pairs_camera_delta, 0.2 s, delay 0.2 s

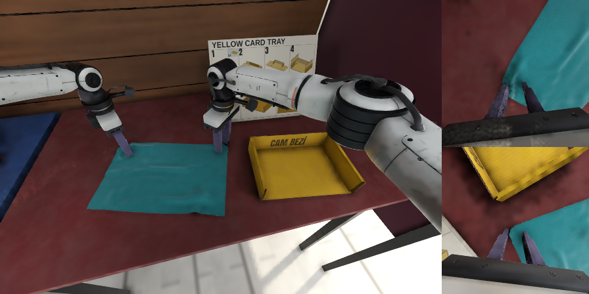R 5 -8 636, 0 66 75, -54 63 -55, 38. L -330 3 626, 0 66 75, 62 59 -52, 38. Base. Head 0 49. Camera 496, 0 -66 -75

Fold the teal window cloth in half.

R: position x=+8 y=-16 z=-12 rotation rx=+0.0 ry=+0.2 rz=+0.2 | L: position x=-8 y=-17 z=-13 rotation rx=-0.1 ry=+0.0 rz=+0.0 | base forward=+0 left=+0 turn_left=+0.0 | head pan=-0.1 tilt=-0.1
